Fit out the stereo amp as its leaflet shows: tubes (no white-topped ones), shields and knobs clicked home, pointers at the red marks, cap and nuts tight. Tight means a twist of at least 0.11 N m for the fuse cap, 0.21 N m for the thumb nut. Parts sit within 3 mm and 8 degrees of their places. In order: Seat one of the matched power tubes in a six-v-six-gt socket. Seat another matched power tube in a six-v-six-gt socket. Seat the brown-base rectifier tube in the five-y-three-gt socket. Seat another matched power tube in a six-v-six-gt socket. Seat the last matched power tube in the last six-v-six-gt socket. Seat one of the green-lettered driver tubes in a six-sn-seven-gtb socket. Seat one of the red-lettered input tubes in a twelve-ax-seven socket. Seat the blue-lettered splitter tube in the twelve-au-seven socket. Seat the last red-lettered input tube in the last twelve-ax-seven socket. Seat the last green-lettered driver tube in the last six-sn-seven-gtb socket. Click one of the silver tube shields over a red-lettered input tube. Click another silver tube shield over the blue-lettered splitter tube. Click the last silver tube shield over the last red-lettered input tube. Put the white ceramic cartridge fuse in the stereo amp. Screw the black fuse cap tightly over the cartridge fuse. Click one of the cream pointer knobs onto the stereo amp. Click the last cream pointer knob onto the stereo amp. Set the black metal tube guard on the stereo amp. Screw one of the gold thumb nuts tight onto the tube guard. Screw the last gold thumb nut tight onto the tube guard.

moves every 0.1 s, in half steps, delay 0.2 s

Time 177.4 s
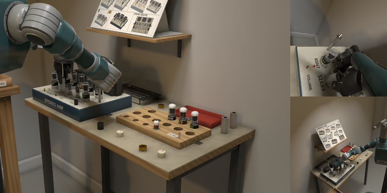C518 R403611661500600501503499600019t515529624i524562625m506563624r491540560l480537555e462585579

R498518498
R498522498
R498524496
R500518496
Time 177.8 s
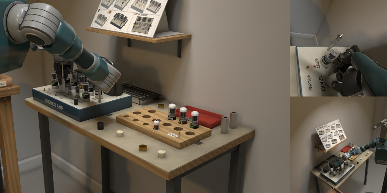C518 R403612661500600502503498600019t515529624i524561625m506563624r491540560l480537555e461586579

hold
hold
R498514496
R498518496
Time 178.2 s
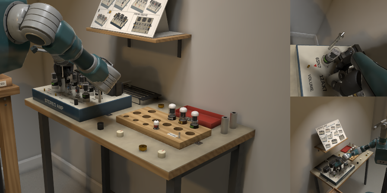C518 R403614661500600502503498600018t516529624i524561625m506563624r491540560l480537555e461587578

R500520496
hold
hold
hold
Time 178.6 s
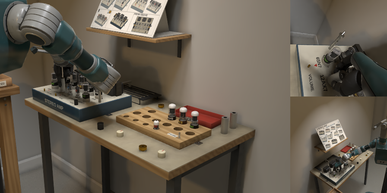C518 R403615661500600502503498600018t517529624i524561625m506563624r491540560l480537555e461587578

R500506496t500512497i499494498m500494498
R500502496t500499500i500499500m500499500
R500500498i500501500m500501500
Rt500499500i500502500m500501500
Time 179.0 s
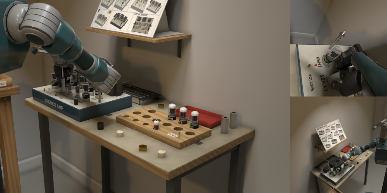C518 R403615661500600502503498600018t517529624i524561625m506563624r491540560l480537555e461587578

Rt500499500i500502500m500502500
R496500496t500498500i500502500m500503500
R496486498t499493500i500509500m500508500r500500502l500500501
R498470500t499494500i499511500e505484512
